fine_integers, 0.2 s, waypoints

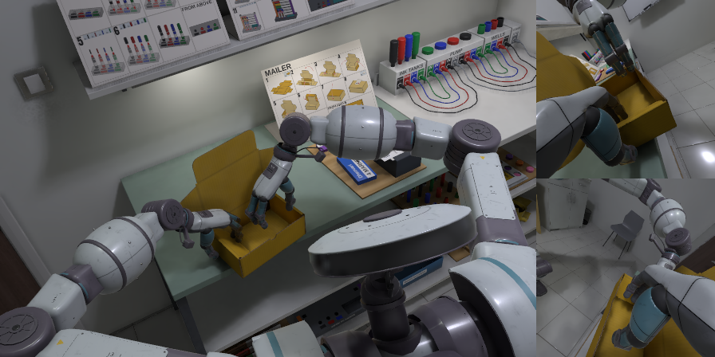R 680 55 934, 0 -3 -100, -31 95 -3, 72, tips 21 12 153, 30 104 154, 6 105 155. L 701 217 846, 3 -9 -100, -41 91 -9, 61, tips 22 -23 153, 30 -104 154, 5 -105 154. Base. Camera -269 260 1879, 75 -16 -64, -29 -95 -11
67954,5524,93394,4968,-30991,462,7243,2130,1168,15337,2970,10412,15445,601,10490,15475,70143,21707,84573,-6589,30569,-1430,6126,2163,-2298,15340,3021,-10407,15442,545,-10520,15410,0,0,0

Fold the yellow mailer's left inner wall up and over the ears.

65447,10328,92994,5362,-30842,439,7262,2133,1223,15321,2968,10419,15441,600,10470,15472,70109,22071,84168,-6484,30716,-842,5913,2161,-2531,15339,3025,-10372,15448,547,-10460,15407,-4,10,-1
